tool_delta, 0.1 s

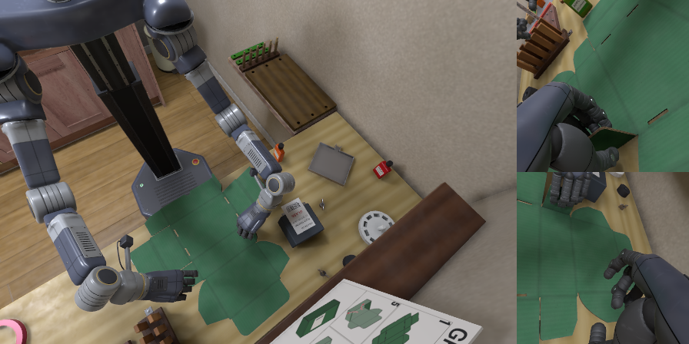R -180 821 29, 0 100 1, 100 0 7, 43, tips 16 22 106, 23 98 115, 5 60 103, -11 54 96, -24 51 85. L 35 903 211, 8 99 -12, 81 0 59, 20, tips 15 -29 124, 21 -64 125, 4 -64 125, -12 -65 121, -28 -67 110. Base. Camera 953, 7 90 42, 100 -7 0

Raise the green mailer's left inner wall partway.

R500500500500500500513t500500500i501517496m500513507r499512508l499509506 L500500500t500500500i500500500m500500500r500500500l500500500 B500500500
